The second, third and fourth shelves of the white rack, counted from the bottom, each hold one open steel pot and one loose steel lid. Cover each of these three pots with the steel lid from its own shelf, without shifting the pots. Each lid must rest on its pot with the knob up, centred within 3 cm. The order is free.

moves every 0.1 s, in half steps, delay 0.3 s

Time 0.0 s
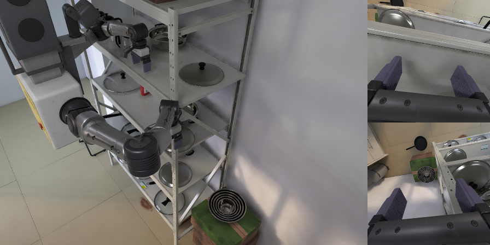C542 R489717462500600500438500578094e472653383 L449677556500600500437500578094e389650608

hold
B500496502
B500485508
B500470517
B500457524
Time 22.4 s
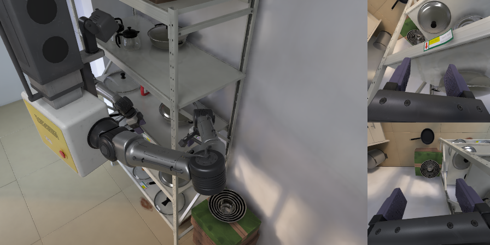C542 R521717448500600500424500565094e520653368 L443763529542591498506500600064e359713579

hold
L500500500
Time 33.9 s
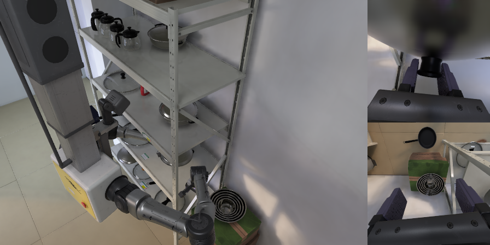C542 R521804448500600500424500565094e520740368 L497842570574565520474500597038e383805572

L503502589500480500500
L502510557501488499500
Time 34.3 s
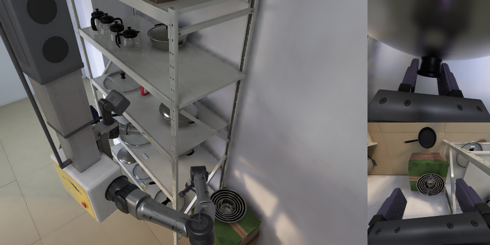C542 R521804448500600500424500565094e520740368 L498842593568565534455500589038e386803572

L500518503
hold
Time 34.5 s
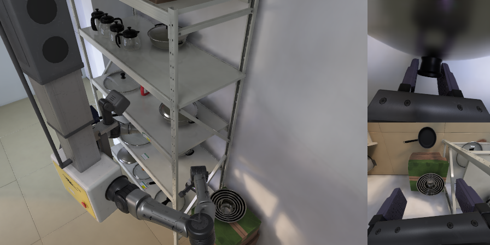C542 R521804448500600500424500565094e520740368 L499843601567564538451500587038e388803571

L500504500
hold
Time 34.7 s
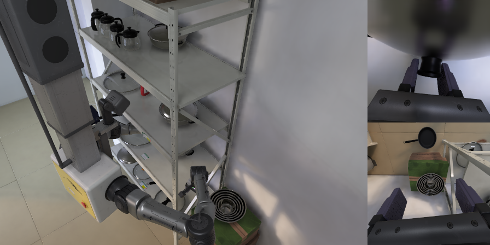C542 R521804448500600500424500565094e520740368 L499846602567564538450500587038e388803571

hold
L500500500
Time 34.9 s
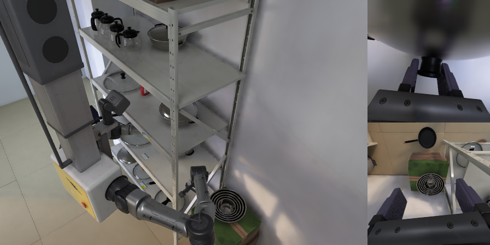C542 R521804448500600500424500565094e520740368 L499846602567564538451500587038e388804571

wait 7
L500500500500500500526
hold
hold
hold
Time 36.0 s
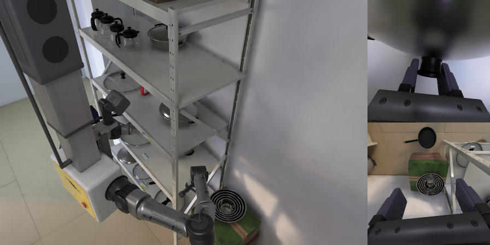C542 R521804448500600500424500565094e520741368 L499847602567564538451500587038e388804571

hold
hold
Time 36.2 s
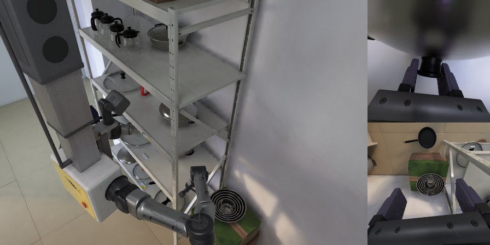C542 R521804448500600500424500565094e520741368 L499847602567564538451500587042e388804571

L496498499
L483492491
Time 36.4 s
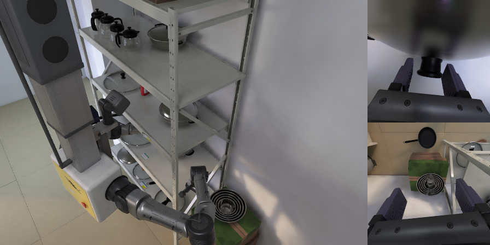C542 R521804448500600500424500565094e520741368 L499847602567564538451500587060e388804571

L465486481499500501500
L442484467499504501500
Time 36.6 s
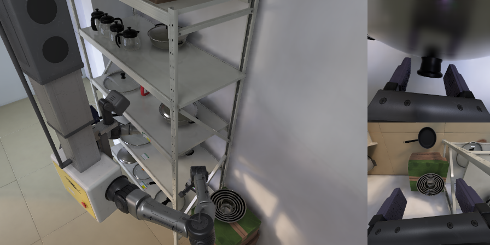C542 R521804448500600500424500565094e520740368 L499847602567564538451500587064e388804571

L424486457499506501500
L414496452500508503500
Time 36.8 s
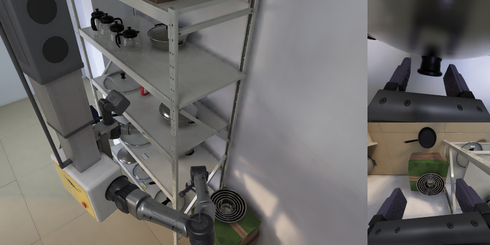C542 R522804448500600500424500565094e520741368 L497846601567564538450500587064e387804571

L411504449500510503500
L411514449499512501500
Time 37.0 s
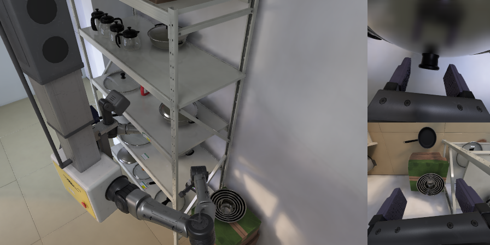C542 R522804448500600500424500565094e520741368 L492844598567565537451500587064e380804574

L411520449499514501500
L414526452497516503500
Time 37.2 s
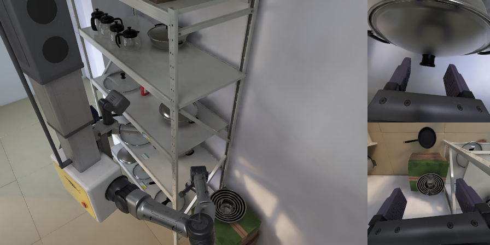C542 R521804448500600500424500565094e520741368 L483843593567565535454500589064e370805576

L424526457497514503500
L444522468500512503500
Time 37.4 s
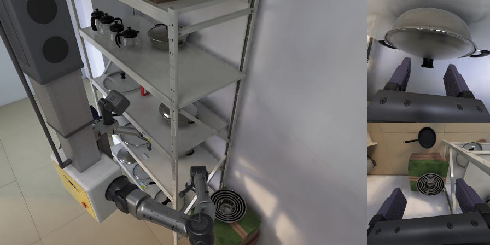C542 R521804448500600500424500565094e520741368 L473844587568566532457500590064e361805577

L463518477501508501500
L483510488500504500500
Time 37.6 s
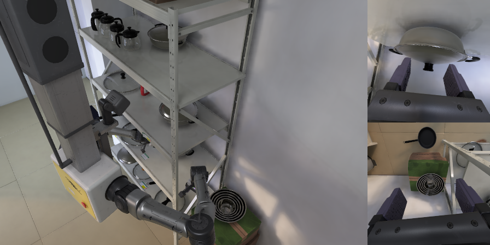C542 R521804448500600500424500565094e520741368 L464847582569567528462500593064e351805577

hold
hold
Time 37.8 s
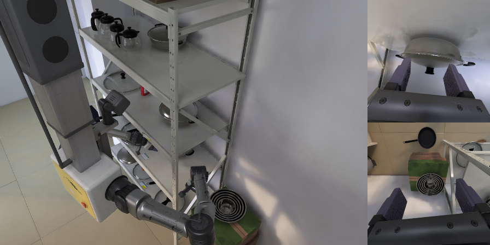C542 R521804448500600500424500565094e520741368 L457849579570567525466500594064e345805577

hold
hold
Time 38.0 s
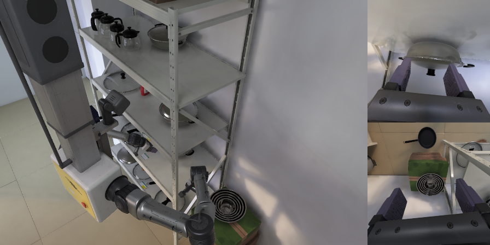C542 R521804448500600500424500565094e520741368 L455850577570567524468500595064e343805576

hold
hold
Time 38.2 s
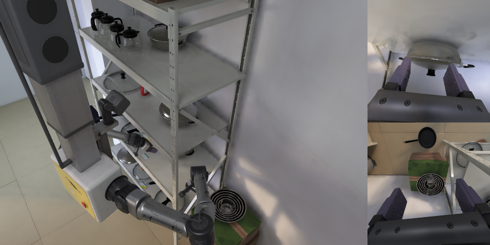C542 R521804448500600500424500565094e520741368 L455850577570567524468500595064e343805576

hold
hold
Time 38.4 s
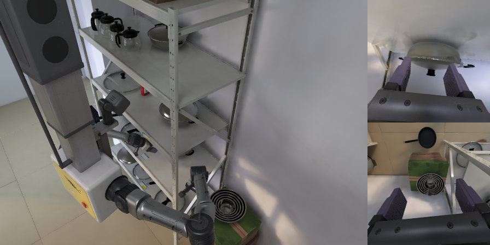C542 R521804448500600500424500565094e520741368 L455850577570567524468500595064e343805577

hold
hold
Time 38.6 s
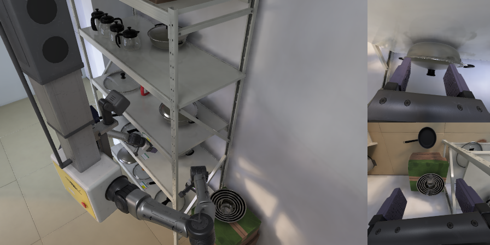C542 R521804448500600500424500565094e520740368 L455850577570567524468500595064e343805577

hold
hold
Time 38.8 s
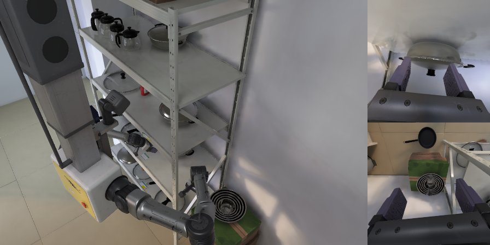C542 R521804448500600500424500565094e520740368 L455850577570567524468500595064e343805577

hold
hold
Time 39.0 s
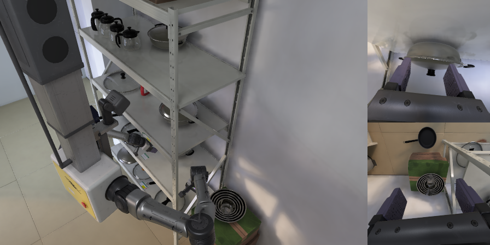C542 R521804448500600500424500565094e520740368 L455850577570567524468500595064e343805577

done
